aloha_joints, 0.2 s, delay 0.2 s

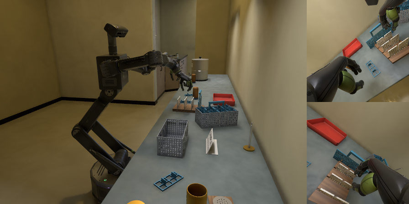R joints 102 11 -106 86 65 -77 95, 566 -5 169, 0 1 -100, 97 -25 -1, 24, tips 15 27 124, 24 66 125, 6 66 125, -10 40 66, -21 39 59. L joints 53 54 -35 114 60 -88 28, 494 253 201, -2 0 -100, -97 25 2, 23, tips 15 -28 124, 24 -66 125, 7 -66 125, -10 -40 66, -21 -39 59. Torso joints 387. Base. Camera 432 -1539 530, -7 96 -29, 100 7 -3
[0.928, 0.935, -0.615, 1.992, 1.045, -1.533, 0.496, 0.24, 0.015, -0.028, 0.124, 0.024, -0.066, 0.125, 0.007, -0.066, 0.125, -0.010, -0.040, 0.066, -0.021, -0.039, 0.059, 1.779, 0.197, -1.850, 1.496, 1.139, -1.348, 1.652, 0.25, 0.015, 0.027, 0.124, 0.024, 0.066, 0.125, 0.006, 0.066, 0.125, -0.010, 0.040, 0.066, -0.021, 0.039, 0.059, 0.387, 0.000, 0.000, 0.000]

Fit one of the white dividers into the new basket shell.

[0.926, 0.937, -0.615, 1.994, 1.045, -1.531, 0.496, 0.24, 0.015, -0.028, 0.124, 0.024, -0.066, 0.125, 0.007, -0.066, 0.125, -0.010, -0.040, 0.067, -0.021, -0.039, 0.059, 1.703, 0.191, -1.915, 1.507, 1.054, -1.290, 1.729, 0.25, 0.015, 0.027, 0.124, 0.024, 0.066, 0.125, 0.006, 0.066, 0.125, -0.010, 0.040, 0.066, -0.021, 0.039, 0.059, 0.387, 0.000, 0.000, 0.000]
